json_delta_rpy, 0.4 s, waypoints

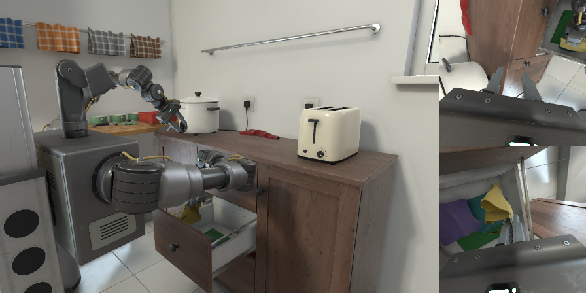R 531 87 536, 4 47 -88, 8 88 47, 3. L 578 178 899, 67 -6 -74, -74 7 -67, 40. Base. Camera -224 -755 1080, 74 64 -23, 65 -76 -1

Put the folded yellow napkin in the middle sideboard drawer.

{"right": {"position": {"x": 14.3, "y": 35.2, "z": -45.7}, "rotation": {"roll": 0.0, "pitch": 0.1, "yaw": 0.1}, "grip": 0.00}, "left": {"position": {"x": 0.1, "y": 0.1, "z": -0.3}}}
